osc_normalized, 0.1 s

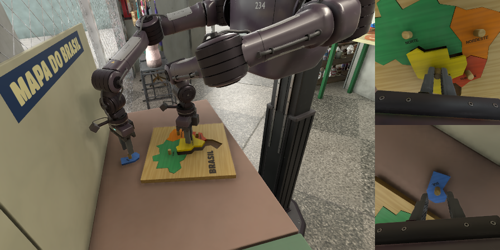R 575 -166 877, -1 0 -100, 30 -95 0, 36. L 342 -90 878, 0 0 -100, -72 -69 0, 12. Base. Camera 614 534 1382, -34 -77 -54, -89 45 -9

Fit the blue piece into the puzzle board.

[0.002, 0.000, -0.019, 0.000, 0.000, 0.000, 0.35, 0.000, -0.001, -0.016, 0.000, 0.000, 0.000, 0.99, 0.000, 0.000, 0.000]
